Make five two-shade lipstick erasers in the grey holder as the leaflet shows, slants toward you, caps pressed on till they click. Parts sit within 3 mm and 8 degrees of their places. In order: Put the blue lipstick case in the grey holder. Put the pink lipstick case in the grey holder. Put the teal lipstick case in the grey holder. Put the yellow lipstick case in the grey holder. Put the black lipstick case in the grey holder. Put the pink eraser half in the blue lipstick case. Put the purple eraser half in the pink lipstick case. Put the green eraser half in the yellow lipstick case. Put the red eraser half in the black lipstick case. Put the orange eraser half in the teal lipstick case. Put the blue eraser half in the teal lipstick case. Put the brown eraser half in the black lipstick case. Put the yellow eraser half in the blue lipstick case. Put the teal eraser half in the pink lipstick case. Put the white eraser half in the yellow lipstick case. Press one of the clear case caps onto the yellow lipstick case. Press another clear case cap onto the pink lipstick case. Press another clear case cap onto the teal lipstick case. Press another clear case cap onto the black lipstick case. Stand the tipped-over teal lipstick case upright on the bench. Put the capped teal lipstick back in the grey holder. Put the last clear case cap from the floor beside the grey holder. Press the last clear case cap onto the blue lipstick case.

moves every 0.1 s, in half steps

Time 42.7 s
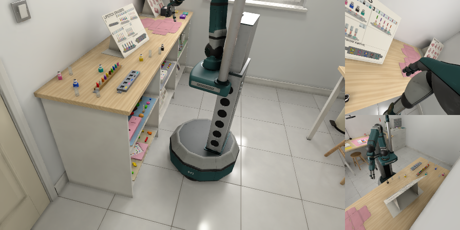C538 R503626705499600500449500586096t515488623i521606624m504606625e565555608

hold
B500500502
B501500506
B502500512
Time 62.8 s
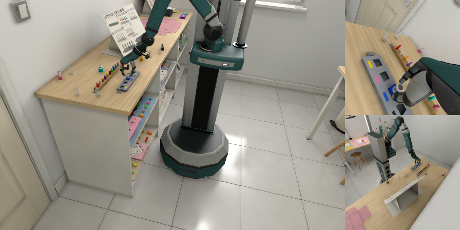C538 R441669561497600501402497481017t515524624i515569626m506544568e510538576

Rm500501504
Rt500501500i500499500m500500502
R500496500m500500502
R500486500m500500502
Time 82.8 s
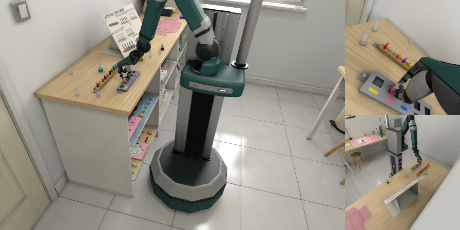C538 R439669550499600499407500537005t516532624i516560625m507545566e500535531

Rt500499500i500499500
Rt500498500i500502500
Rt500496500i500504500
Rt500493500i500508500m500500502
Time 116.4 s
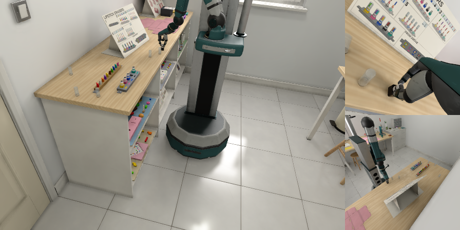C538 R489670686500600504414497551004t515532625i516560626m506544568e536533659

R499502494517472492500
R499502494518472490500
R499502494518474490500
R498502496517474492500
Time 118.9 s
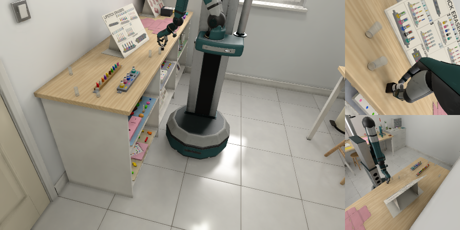C538 R489670686505596528402500518005t515533625i516563626m507544574e535533658

Rt500501499
Rt500505498i500493498m500500499
Rt500506498i501493498m500500497
R500498500
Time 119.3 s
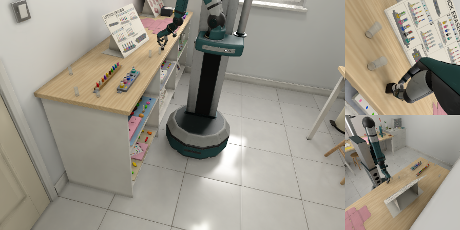C538 R489670686505596528402500518004t515533624i515561626m507544572e535533658

R500486500m500500497
R502470501m500500497
R502450501m500500497
R500438500
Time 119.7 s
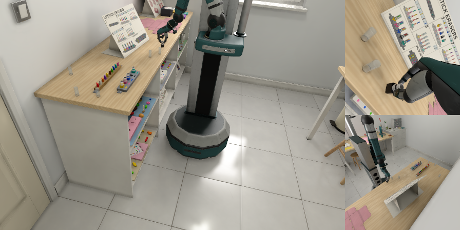C538 R489664686505596528402500518004t515533624i516561626m507544569e541530654

R500444500m500500497
R501460498
R500480500
hold
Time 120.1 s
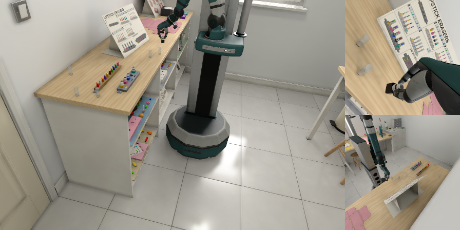C538 R489655686505596528402500518004t515533624i516561626m507544566e550525649

hold
hold
B499500500
B490500500
B477500500
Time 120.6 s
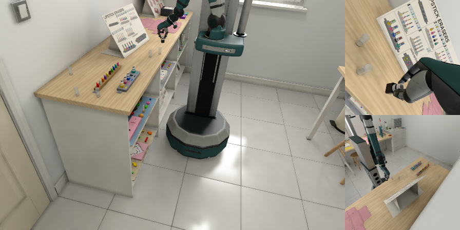C538 R489655687505596528402500518004t515533624i516561626m507544566e550525650

B467500500
B468500500
B480500500
hold
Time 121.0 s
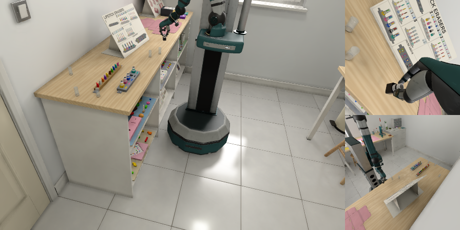C538 R492655699505596528402500518004t515533624i516561626m507544566e553525662

hold
hold
hold
hold
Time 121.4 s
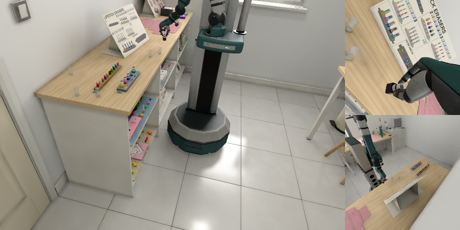C538 R492655699505596528402500518004t515533624i516561626m507544566e553525662

hold
R492500483500494500500
R482500462500488500500
R469498434500480500500
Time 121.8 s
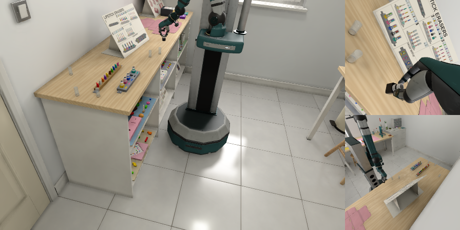C538 R491655695504596528401500514004t515533624i516561626m507544566e552525661

R458498414500472500500
R454498401499468502500
R451498395499468502500
R450498394499468502500
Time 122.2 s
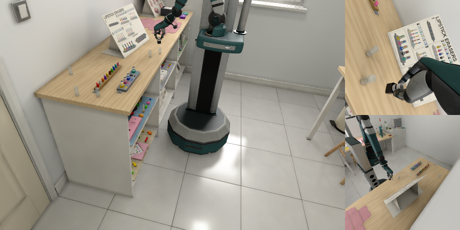C538 R481655677498596529400500492004t515533624i516561626m507544566e550525655

R450498394499470502500
R451500392497470501500
R454500391497472501500
R454498391499472502500
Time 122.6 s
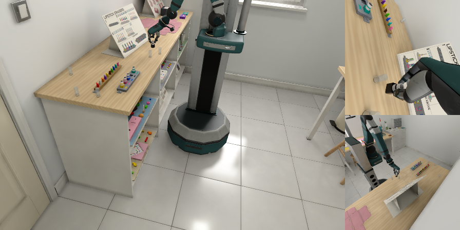C538 R471655656492596528404500472004t515533624i516561626m507544566e546526650

R455498390499472502500
R457500389499474502500
R460500389497474501500
R463498388497476501500
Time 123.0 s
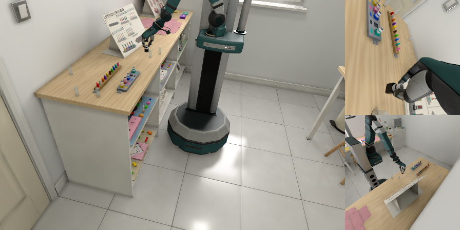C538 R462654634486596526411499454004t515533624i516561626m507544566e540529643

R466498387499476502500
R468500387499476502500t502506498
R470500388499478502500
R473500387497480501500
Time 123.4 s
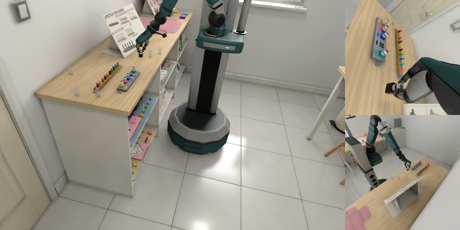C538 R455654612482596523421499439004t516533624i516561626m507544566e535532635

R473500387497480501500
R473500387499480502500
R475500388499482502500
R475500391498484499500
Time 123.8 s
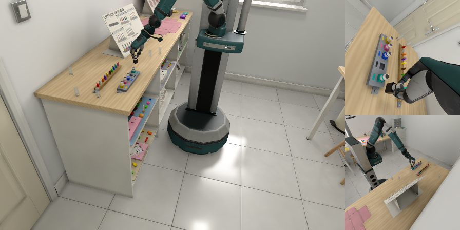C538 R449654589478596519430499429004t516533624i516561626m507544566e531537626

R478502398498486499500t500506499
R483514423499488502500
R491526451
R496534476
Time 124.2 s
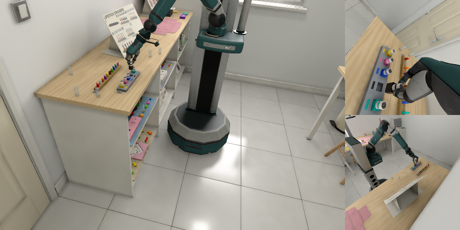C538 R445657573477596518436499423004t516533625i516561626m507544566e526543619

R499536487499498502500
R502538494
R501534498500500500500
R500522500
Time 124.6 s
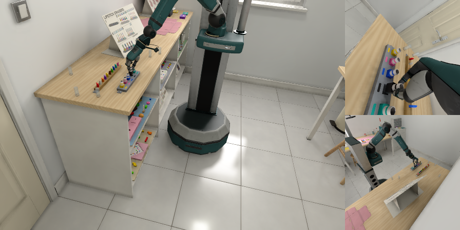C538 R444665572477596517436498423004t516533625i516561626m507544566e523547616

hold
Rt499506498
hold
hold
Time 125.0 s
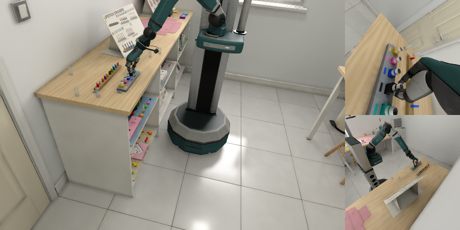C538 R444666572477596517436498423004t515533624i516561626m507544566e522548616

R503500499503496502500
R503500499506490502500
R501504498506492502500
R500508500
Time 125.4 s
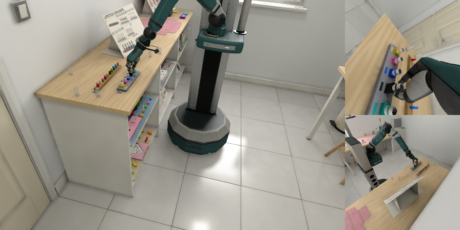C538 R445666572475595519440500420004t515533624i516561626m507544566e522548616

R500510500
R500510500
R500510500
R500510500
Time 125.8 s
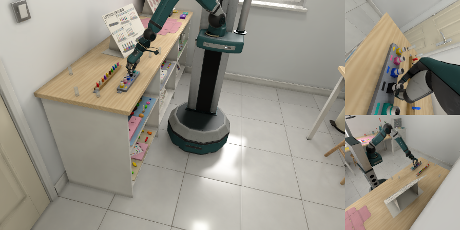C538 R445668572475595519440500420004t515534624i516561626m507544566e521549615

hold
R500502500
hold
hold
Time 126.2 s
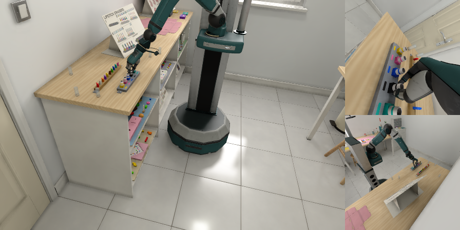C538 R445669572475595519440500420004t515533624i516561626m507544566e521550615

Rt500503499i500497499
Rt501500500i500500501
Rt500498500i500502500
Rt500496500i500504500
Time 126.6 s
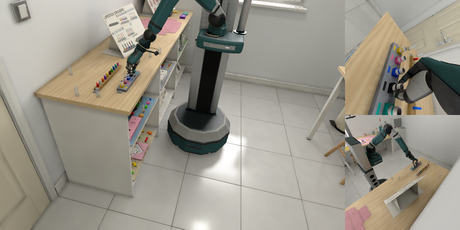C538 R445669572475595519440500420006t515532624i515563627m507544566e521550615

Rt500492500i500507499m500500502
hold
Rt500496500i500503500
Rm500500502
hold
Rm500500502
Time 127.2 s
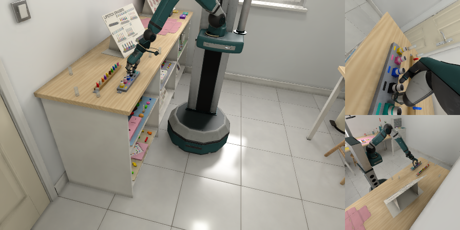C538 R445669572475595519440500420016t515525624i515569626m507544569e521550615

R500492500m500500502
R500480500
R500470500m499500502
R500468500m499500502
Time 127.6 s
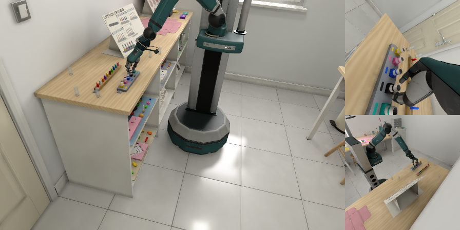C538 R445666572475595519440500420016t515525624i516569626m507544571e523548616

R500476500m500500502
R502488501m500500502
Rm500500502
R500500500
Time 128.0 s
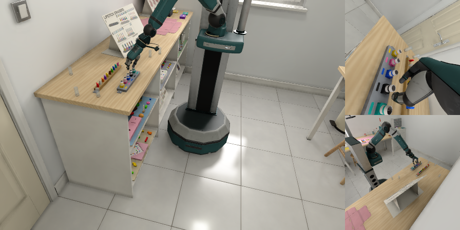C538 R445662572475595519440500420016t515525624i516569626m506544574e524546617

hold
hold
B501500500
B507500500
B520500500
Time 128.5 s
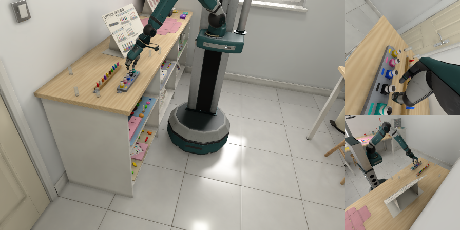C538 R445662572475595519440500420016t515525624i516569626m506544574e524546616

B535500500
B547500500
B555500500
B560500500
